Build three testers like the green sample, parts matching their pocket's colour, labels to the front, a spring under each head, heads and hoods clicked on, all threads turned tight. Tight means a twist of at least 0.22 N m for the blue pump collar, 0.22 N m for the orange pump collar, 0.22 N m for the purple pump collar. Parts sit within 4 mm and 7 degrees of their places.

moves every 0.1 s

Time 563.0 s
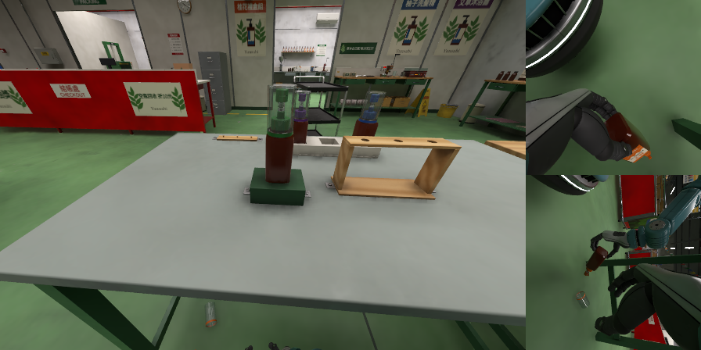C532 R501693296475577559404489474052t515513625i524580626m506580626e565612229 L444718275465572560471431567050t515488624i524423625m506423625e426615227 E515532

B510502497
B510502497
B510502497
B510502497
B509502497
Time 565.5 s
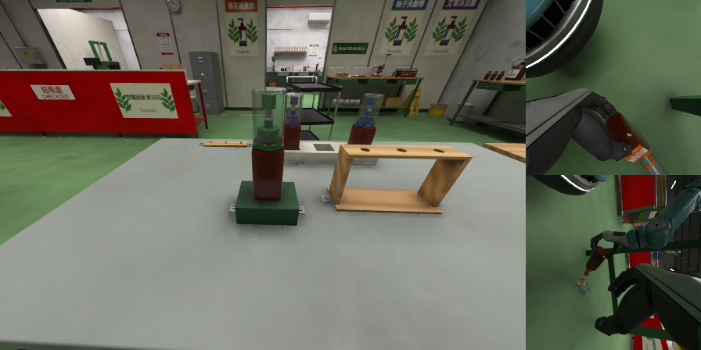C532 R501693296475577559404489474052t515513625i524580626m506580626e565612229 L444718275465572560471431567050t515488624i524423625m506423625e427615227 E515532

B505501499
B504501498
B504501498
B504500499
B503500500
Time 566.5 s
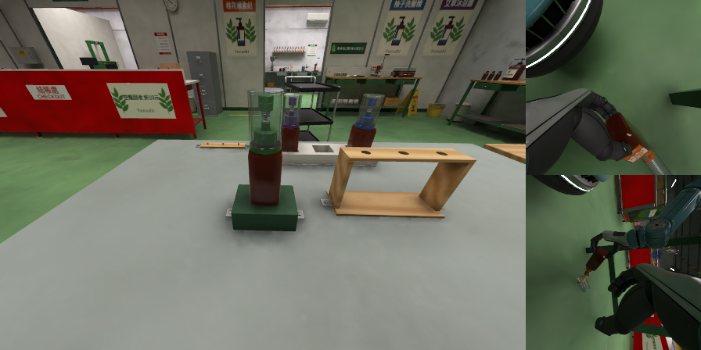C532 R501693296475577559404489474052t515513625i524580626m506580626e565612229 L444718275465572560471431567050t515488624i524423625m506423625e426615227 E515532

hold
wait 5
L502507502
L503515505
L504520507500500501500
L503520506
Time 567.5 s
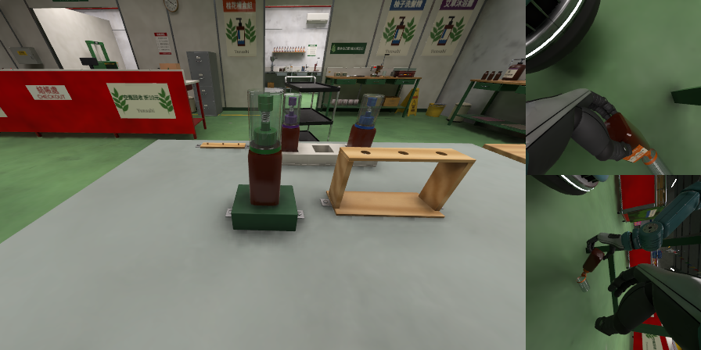C532 R501693296475577559404489474052t515513625i524580626m506580626e565612229 L445724277464572560471431567050t515488624i524423625m506423625e432617232 E515532

L502519506
L501516506
L501509504
hold
hold
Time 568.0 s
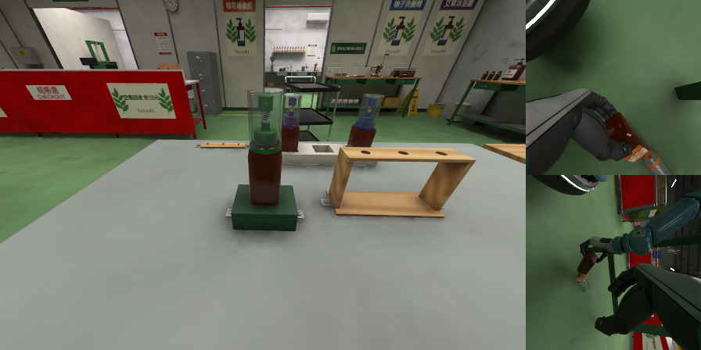C532 R501693296475577559404489474052t515513625i524580626m506580626e565612229 L446730279464572560472431567050t515488624i524423625m506423625e439617240 E515532

hold
hold
hold
L497500503500501500500
L495500506
L495500508500501500500
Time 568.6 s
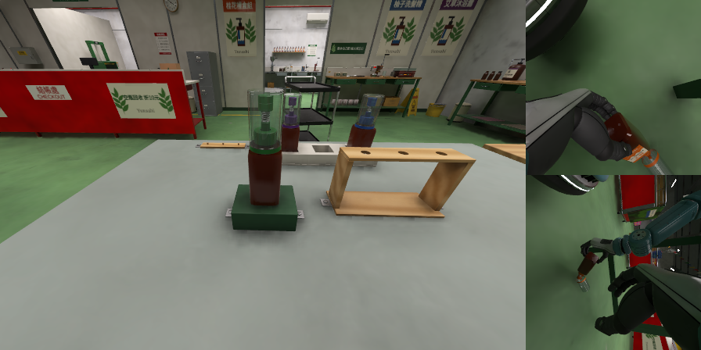C532 R501693296475577559404489474052t515513625i524580626m506580626e565612229 L445730281465572560472431567050t515488624i524423625m506423625e439617241 E515532

L496499508
L497499509
L497500508
L497500508
L497499508
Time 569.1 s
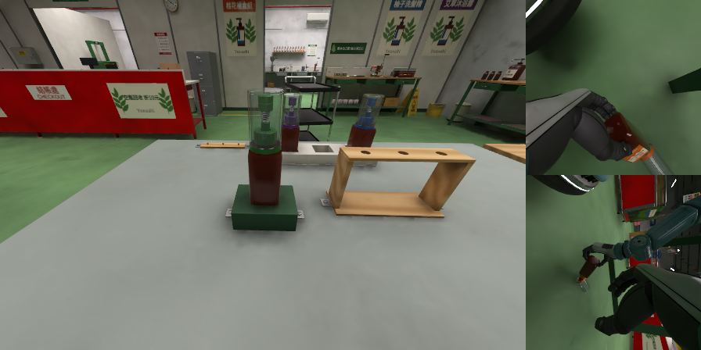C532 R501693296475577559404489474052t515513625i524580626m506580626e565612229 L443730285465572560472431567050t515488624i524423625m506423625e439616245 E515532

L498496505
L499494502
L499493502
L499492503
L498492503
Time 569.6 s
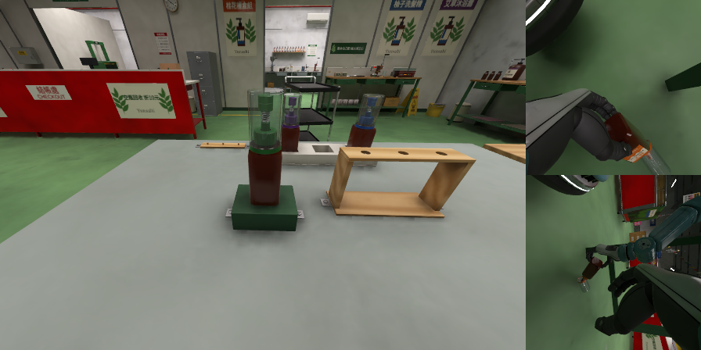C532 R501693296475577559404489474052t515513625i524580626m506580626e565612229 L442726287465572560473431567050t515488624i524423625m506423625e435616243 E515532

L498493504
L498494505
L498494506
L498495506
L497495506
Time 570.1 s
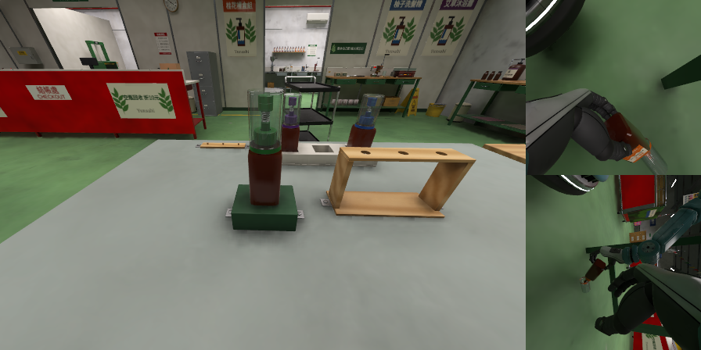C532 R501693296475577559404489474052t515513625i524580626m506580626e565612229 L441723290465572560473431567050t515488624i524423625m506423625e432616242 E515532

L497496507
L497497507
L497497508
L497498508
L497498508
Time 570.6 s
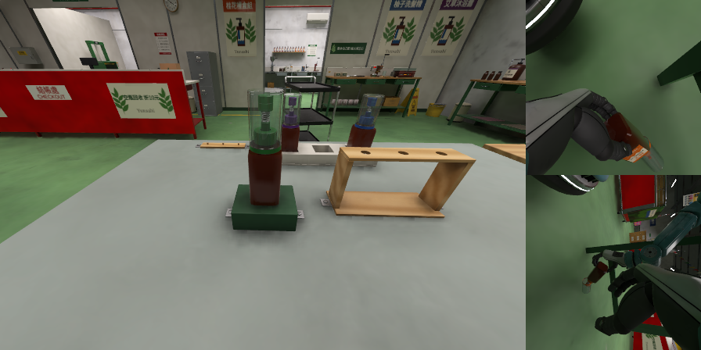C532 R501693296475577559404489474052t515513625i524580626m506580626e565612229 L439722294465572560473431567050t515488624i524423625m506423625e431616244 E515532

L497498507
L498499505
hold
hold
hold
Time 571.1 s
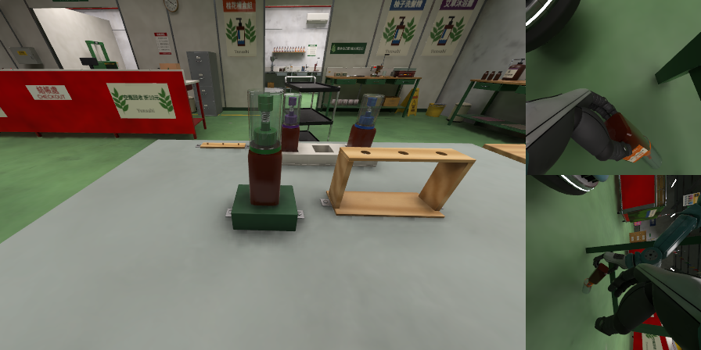C532 R501693296475577559404489474052t515513625i524580626m506580626e565612229 L439721296465572560473431567050t515488624i524423625m506423625e431616245 E515532

hold
L499500502
L498501506
L497501508
L497501508
L497501507
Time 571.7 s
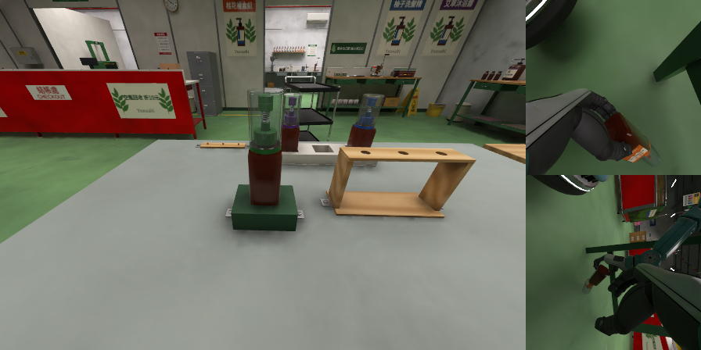C532 R501693296475577559404489474052t515513625i524580626m506580626e565612229 L437722298465572560473431567050t515488624i524423625m506423625e431615248 E515532

L498501507
L498501507
L497501507
L498500505
hold
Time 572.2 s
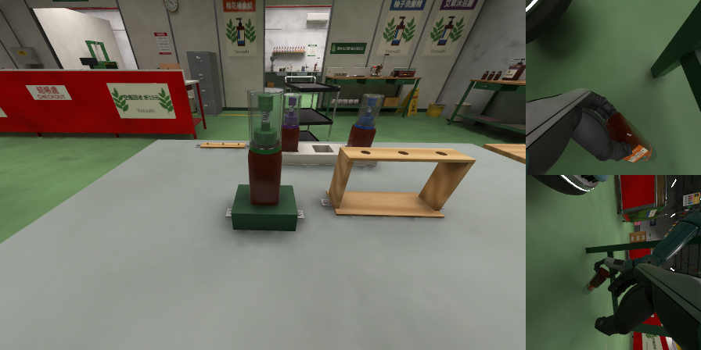C532 R501693296475577559404489474052t515513625i524580626m506580626e565612229 L436722302465572560473431567050t515488624i524423625m506423625e433615252 E515532

hold
hold
hold
L502500501501499499500
L503501503501498499500
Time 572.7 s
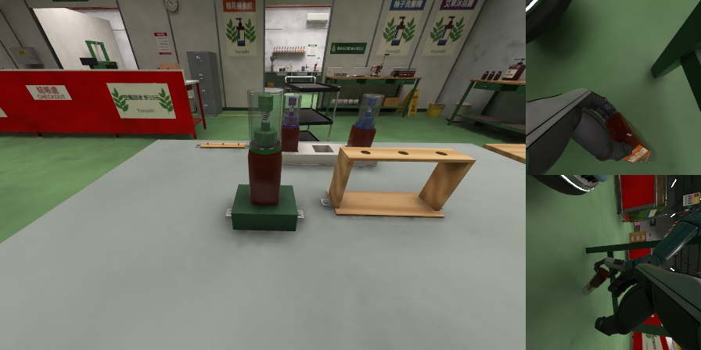C532 R501693296475577559404489474052t515513625i524580626m506580626e565612229 L436722302465572560472431567050t515488624i524423625m506423625e433615252 E515532

L502503503
L500503503
L499503503
L499504503
L500504503
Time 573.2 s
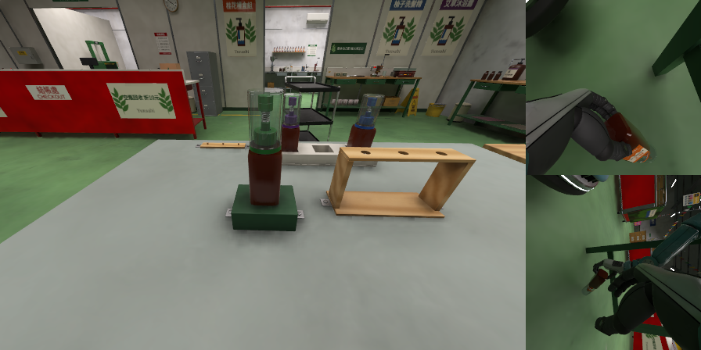C532 R501693296475577559404489474052t515513625i524580626m506580626e565612229 L436724304465572560471431566050t515488624i524423625m506423625e437614256 E515532

L500504503
hold
hold
hold
L501500498499500500500
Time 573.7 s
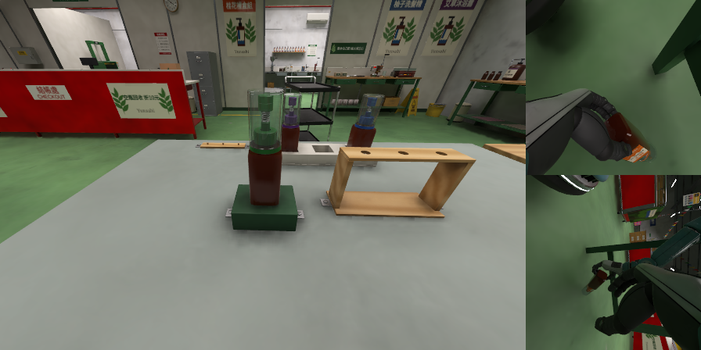C532 R501693296475577559404489474052t515513625i524580626m506580626e565612229 L436725305465572560471431566050t515488624i524423625m506423625e439613259 E515532

L503500497498500499500
L503500496497500499500
L502499496497500499500
L502499496498500499500
L501499496498500499500
